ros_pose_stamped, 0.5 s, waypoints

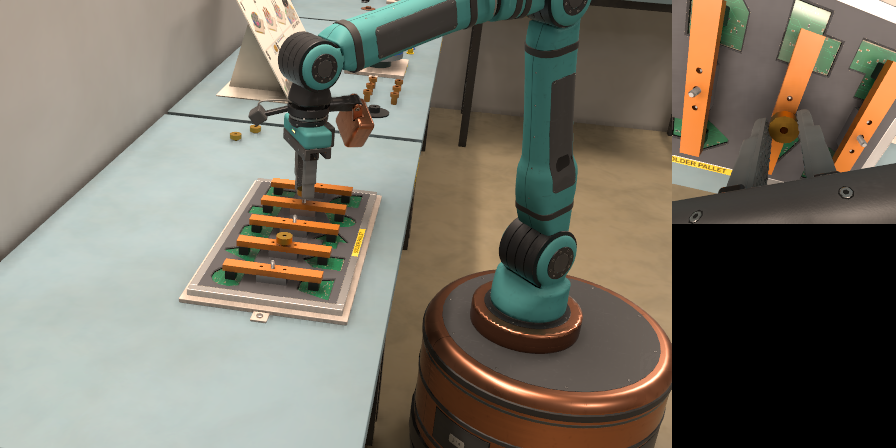R 571 388 70, 0 0 -100, 44 -90 0, 24. Camera 462 1683 647, 4 -90 -44, -100 -7 6
pose: {position: {x: 0.5712, y: 0.3879, z: 0.0697}, orientation: {x: -0.974, y: -0.225, z: 0.000, w: 0.002}}
gripper: {position: 0.0244}

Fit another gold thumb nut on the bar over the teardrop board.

pose: {position: {x: 0.5711, y: 0.3876, z: 0.0601}, orientation: {x: -1.000, y: -0.026, z: -0.001, w: -0.001}}
gripper: {position: 0.0000}
